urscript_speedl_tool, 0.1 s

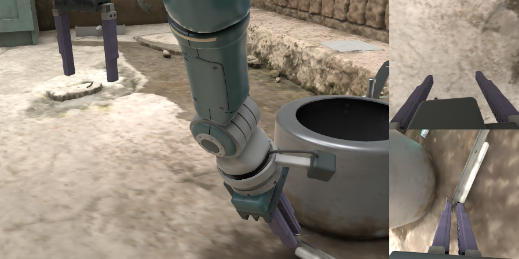R 126 358 477, 42 85 32, -39 49 -78, 9. L -174 182 681, 0 100 0, 89 0 -46, 80. Camera 402, 0 39 92, 100 1 0

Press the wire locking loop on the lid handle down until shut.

speedl(in_tool([0.004, -0.015, 0.000, -0.28, 0.10, 0.34]), a=5) # right
rq_move(98) # right
speedl(in_tool([0.000, 0.000, 0.000, 0.00, 0.00, 0.00]), a=5) # left
rq_move(0) # left
